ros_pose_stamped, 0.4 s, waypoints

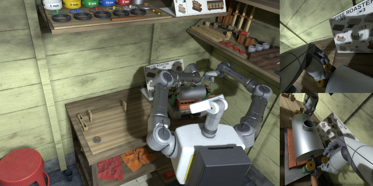R 771 -309 232, 0 0 -100, 64 77 0, 29, tips 15 28 134, 26 73 136, 7 73 135, -11 43 71. L 737 -28 230, 0 0 -100, -48 -88 0, 28, tips 15 -28 134, 25 -73 136, 7 -73 135, -11 -44 68. Base. Camera -679 480 1202, 81 -14 -58, -12 -99 7
right_pose: {position: {x: 0.7709, y: -0.3087, z: 0.2318}, orientation: {x: 0.341, y: 0.940, z: 0.001, w: 0.001}}
right_gripper: {position: 0.0288}
right_thumb: {thumb_x: 0.0148, thumb_y: 0.0280, thumb_z: 0.1343}
right_index: {index_x: 0.0257, index_y: 0.0729, index_z: 0.1355}
right_middle: {middle_x: 0.0065, middle_y: 0.0731, middle_z: 0.1352}
right_ring: {ring_x: -0.0111, ring_y: 0.0434, ring_z: 0.0710}
left_pose: {position: {x: 0.7369, y: -0.0281, z: 0.2303}, orientation: {x: -0.969, y: 0.245, z: -0.001, w: 0.001}}
left_gripper: {position: 0.0284}
left_thumb: {thumb_x: 0.0149, thumb_y: -0.0283, thumb_z: 0.1343}
left_index: {index_x: 0.0254, index_y: -0.0729, index_z: 0.1357}
left_middle: {middle_x: 0.0069, middle_y: -0.0730, middle_z: 0.1354}
left_ring: {ring_x: -0.0108, ring_y: -0.0439, ring_z: 0.0684}
base: {forward: 0.0000, left: 0.0000, turn_left: 0.000}

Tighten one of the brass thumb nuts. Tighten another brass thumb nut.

right_pose: {position: {x: 0.7717, y: -0.3112, z: 0.2299}, orientation: {x: 0.343, y: 0.939, z: 0.001, w: -0.001}}
right_gripper: {position: 0.0289}
right_thumb: {thumb_x: 0.0149, thumb_y: 0.0278, thumb_z: 0.1341}
right_index: {index_x: 0.0257, index_y: 0.0728, index_z: 0.1355}
right_middle: {middle_x: 0.0065, middle_y: 0.0725, middle_z: 0.1352}
right_ring: {ring_x: -0.0111, ring_y: 0.0434, ring_z: 0.0712}
left_pose: {position: {x: 0.7383, y: -0.0292, z: 0.2292}, orientation: {x: -0.969, y: 0.246, z: 0.000, w: 0.002}}
left_gripper: {position: 0.0282}
left_thumb: {thumb_x: 0.0151, thumb_y: -0.0284, thumb_z: 0.1343}
left_index: {index_x: 0.0254, index_y: -0.0730, index_z: 0.1357}
left_middle: {middle_x: 0.0071, middle_y: -0.0731, middle_z: 0.1362}
left_ring: {ring_x: -0.0108, ring_y: -0.0433, ring_z: 0.0716}
base: {forward: -0.0001, left: -0.0001, turn_left: 0.000}
